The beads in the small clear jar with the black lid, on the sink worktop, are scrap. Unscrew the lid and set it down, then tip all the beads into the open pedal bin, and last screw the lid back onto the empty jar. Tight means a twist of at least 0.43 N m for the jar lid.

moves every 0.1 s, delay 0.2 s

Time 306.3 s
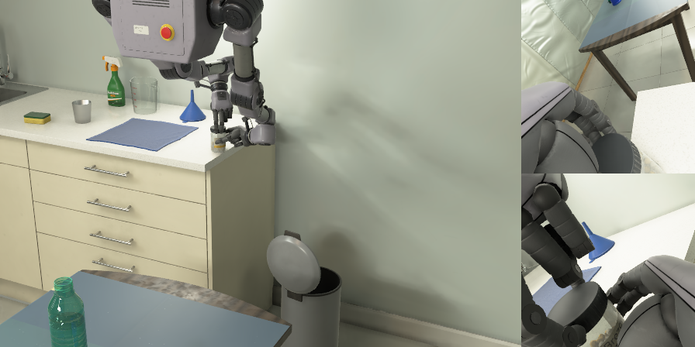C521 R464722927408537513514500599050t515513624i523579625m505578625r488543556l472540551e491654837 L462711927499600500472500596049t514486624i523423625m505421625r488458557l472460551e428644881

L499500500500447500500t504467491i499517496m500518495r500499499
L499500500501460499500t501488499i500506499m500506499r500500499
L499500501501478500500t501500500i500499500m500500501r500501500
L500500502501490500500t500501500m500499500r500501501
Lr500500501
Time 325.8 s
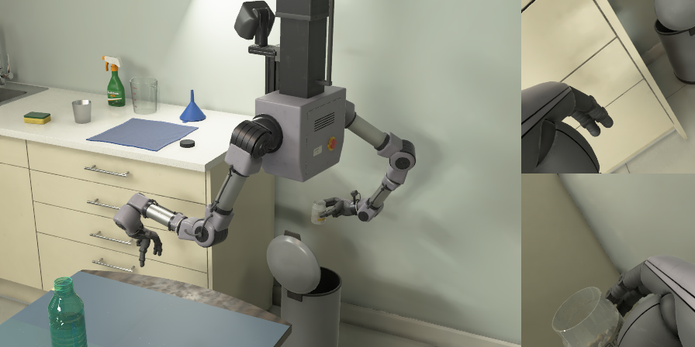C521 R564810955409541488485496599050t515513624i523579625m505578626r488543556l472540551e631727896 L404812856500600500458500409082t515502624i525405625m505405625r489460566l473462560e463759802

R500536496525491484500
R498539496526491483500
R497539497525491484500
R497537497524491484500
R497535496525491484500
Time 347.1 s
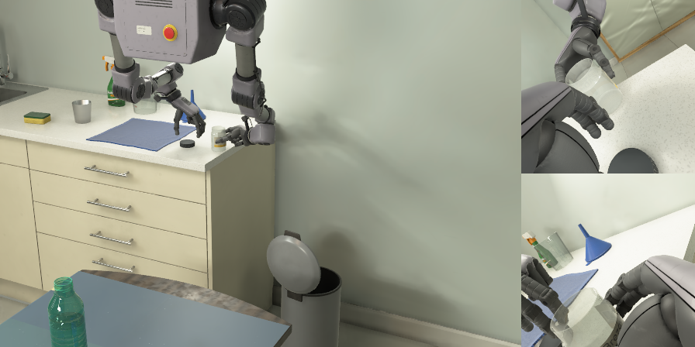C521 R465722929409538515516499599050t515513624i523578626m505577626r488543556l472540551e492653838 L432723940500600500404500526073t515496625i525409626m505408625r489460566l473463559e391659874

L500509499t500500499i500502500m500502501r500501500l500500499
L500503500t500501500i500503500m500503501l500501501
Lt499502500i500504500m500504501
L500500500t500496500i500504500m500505500
Lt500496500i500504500m500506500
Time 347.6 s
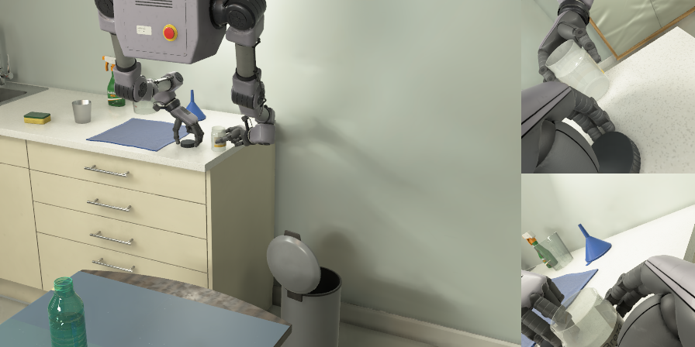C521 R465722929409538515516500599050t515513624i523578626m505577626r488543556l472540551e492653838 L431730940500600500404500526063t515492624i524414626m505414626r489460566l473462559e392659875

Lt500496500i500504500m500506500
Rt502548484 Lt500501500i500504500m500502500
Li500505500m500500499
Li500505500
Lt500498500i500501500m500502500
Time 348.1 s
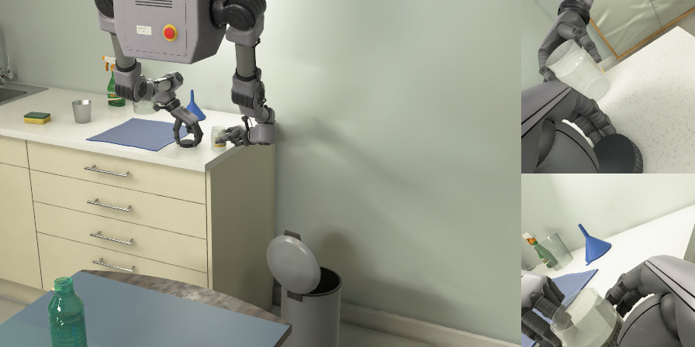C521 R465722929409538515516500599050t515513624i523578626m505577626r488543556l472540551e492653838 L431730940500600500404500526054t515489625i523421626m505420626r489460566l473463560e392659875

Lt501480498i499508498m500509498r500499498l500499498
Lt503464493i499516497m500517496r500500497l500500497
Lt504456487i498521495m500521493r500500497
L499498500t504458488r500500497l500500498
L500489499t504457487i498524495m500523493r500500497l500500498
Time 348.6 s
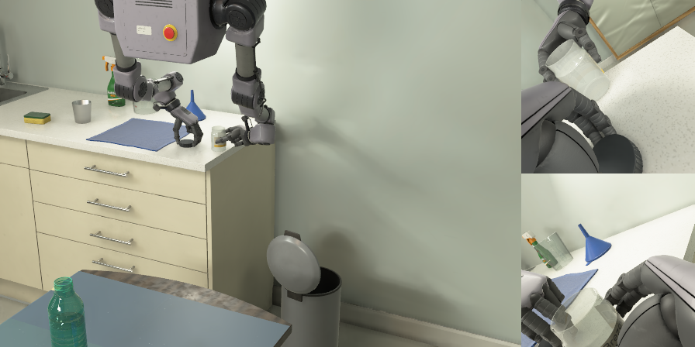C521 R465722929409538515516500599050t515513624i523578626m505577626r488543556l472540551e492653838 L431730940500600500404500526050t515488624i523423625m505422625r489460564l473462558e392659875

L501477499r500500497l500500498
Rt501548484 L504462498500500499500i498524494r500500497l500500498
L508452497
L512453494499501499500t504457486i498523494r500499497l500499498
L518459492498502498500
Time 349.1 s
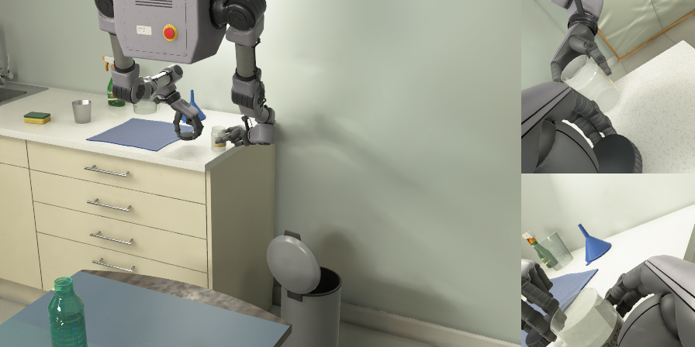C521 R465722929409538515516500599050t515513624i523578626m505577626r488543556l472540551e492653838 L432720940501600500404500526049t515487625i523424626m505422625r489460559l473463555e390660873

L528474488498502497500
L537489485498502496500r500499499l500499498
L540499483498503496500
L540501484498503496500
L533504487499503497500
